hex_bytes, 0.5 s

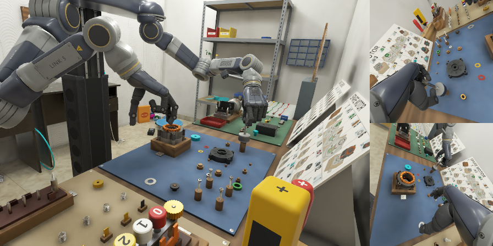R -78 179 548, 0 100 0, 92 0 38, 86, tips 15 -4 124, 23 97 126, 7 97 125, -10 40 66, -22 39 60. L 233 231 706, -1 100 -5, 5 5 100, 11, tips 17 -28 107, 17 -66 108, 6 -43 74, -10 -40 66, -21 -39 60. Base. Camera 332, 2 32 95, 100 -6 0

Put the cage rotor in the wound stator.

80080080080080080019E800800800800800800800800800800800800800800800800800800800800800FDC8007D0801811864803800800800800800800800800800800800800
